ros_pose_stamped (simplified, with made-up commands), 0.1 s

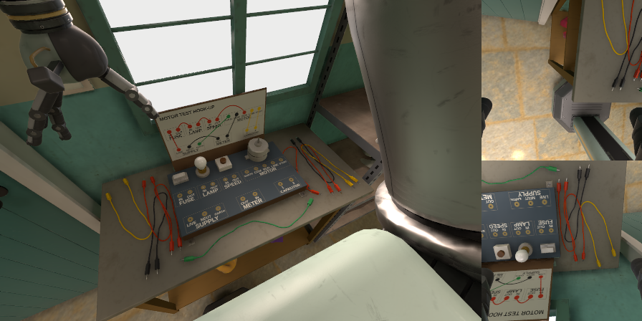R 479 77 447, 0 0 -100, 0 100 0, 126, tips 0 -76 145, 23 102 129, 0 74 147, -23 102 129. L 394 437 311, 14 -19 -97, 1 -98 20, 126, tips 0 76 145, 23 -102 130, 0 -74 147, -23 -102 130. Base. Head -24 49. Camera 125 -28 663, 60 -27 -76, -41 -91 0
right_pose: {position: {x: 0.4794, y: 0.0772, z: 0.4466}, orientation: {x: 0.000, y: -1.000, z: 0.001, w: 0.001}}
right_gripper: {position: 0.1261}
right_thumb: {thumb_x: 0.0000, thumb_y: -0.0755, thumb_z: 0.1450}
right_index: {index_x: 0.0230, index_y: 0.1022, index_z: 0.1290}
right_middle: {middle_x: 0.0000, middle_y: 0.0736, middle_z: 0.1467}
right_ring: {ring_x: -0.0230, ring_y: 0.1022, ring_z: 0.1290}
left_pose: {position: {x: 0.3943, y: 0.4372, z: 0.3106}, orientation: {x: 0.992, y: 0.011, z: 0.072, w: 0.099}}
left_gripper: {position: 0.1261}
left_thumb: {thumb_x: 0.0000, thumb_y: 0.0755, thumb_z: 0.1450}
left_index: {index_x: 0.0230, index_y: -0.1022, index_z: 0.1296}
left_middle: {middle_x: 0.0000, middle_y: -0.0741, middle_z: 0.1465}
left_ring: {ring_x: -0.0230, ring_y: -0.1022, ring_z: 0.1296}
base: {forward: 0.0000, left: 0.0000, turn_left: 0.000}
head: {pan: -0.419, tilt: 0.856}

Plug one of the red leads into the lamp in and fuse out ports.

right_pose: {position: {x: 0.4794, y: 0.0771, z: 0.4465}, orientation: {x: 0.000, y: -1.000, z: 0.002, w: 0.001}}
right_thumb: {thumb_x: 0.0000, thumb_y: -0.0753, thumb_z: 0.1451}
right_index: {index_x: 0.0230, index_y: 0.1023, index_z: 0.1289}
right_ring: {ring_x: -0.0230, ring_y: 0.1023, ring_z: 0.1289}
left_pose: {position: {x: 0.4050, y: 0.4280, z: 0.2829}, orientation: {x: 0.983, y: -0.006, z: 0.104, w: 0.149}}
left_thumb: {thumb_x: 0.0000, thumb_y: 0.0757, thumb_z: 0.1449}
left_index: {index_x: 0.0230, index_y: -0.1026, index_z: 0.1294}
left_ring: {ring_x: -0.0230, ring_y: -0.1026, ring_z: 0.1294}
base: {forward: 0.0000, left: 0.0002, turn_left: 0.000}
